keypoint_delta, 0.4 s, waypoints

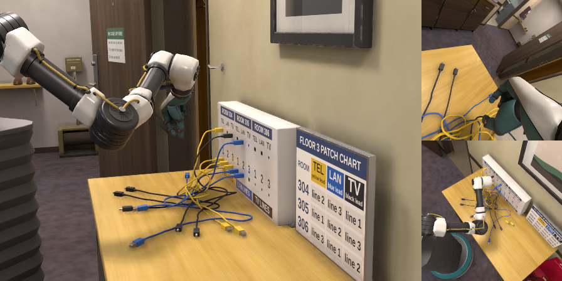R -107 305 1691, 18 98 12, -54 0 84, 16, tips 15 25 124, 15 68 125, 7 44 74, -10 40 66, -22 39 59. Base. Camera 496, 0 19 98, 100 2 0

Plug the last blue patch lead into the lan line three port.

R517552463403500455421500454t500500500i500500500m500499500r500500499l501500500 B500500500
